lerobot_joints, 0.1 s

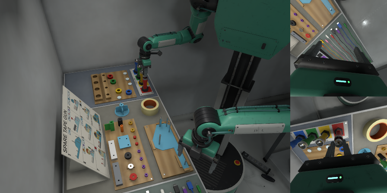R joints -40 14 41 123 34 -96 16, 170 -519 140, -1 0 -100, 64 77 0, 26. L joints 72 15 -87 73 74 -83 59, 651 32 253, 0 0 -100, 0 100 0, 110. Torso joints 930. Base. Camera 1105 118 929, -62 -42 -66, -57 82 1
{"right_j1.pos": -39.7, "right_j2.pos": 13.6, "right_j3.pos": 40.9, "right_j4.pos": 123.0, "right_j5.pos": 33.9, "right_j6.pos": -96.0, "right_j7.pos": 15.6, "right_grip.pos": 24, "left_j1.pos": 72.0, "left_j2.pos": 15.2, "left_j3.pos": -87.5, "left_j4.pos": 73.4, "left_j5.pos": 73.9, "left_j6.pos": -83.0, "left_j7.pos": 58.8, "left_grip.pos": 100, "t1.pos": 929.8, "forward.pos": 0.0, "left.pos": 0.0, "turn_left.pos": 0.0}

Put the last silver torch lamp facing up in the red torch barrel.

{"right_j1.pos": -40.0, "right_j2.pos": 13.2, "right_j3.pos": 40.6, "right_j4.pos": 123.0, "right_j5.pos": 33.6, "right_j6.pos": -95.6, "right_j7.pos": 15.6, "right_grip.pos": 18, "left_j1.pos": 72.0, "left_j2.pos": 15.2, "left_j3.pos": -87.5, "left_j4.pos": 73.4, "left_j5.pos": 73.9, "left_j6.pos": -83.0, "left_j7.pos": 58.8, "left_grip.pos": 100, "t1.pos": 929.8, "forward.pos": 0.0, "left.pos": 0.0, "turn_left.pos": 0.0}
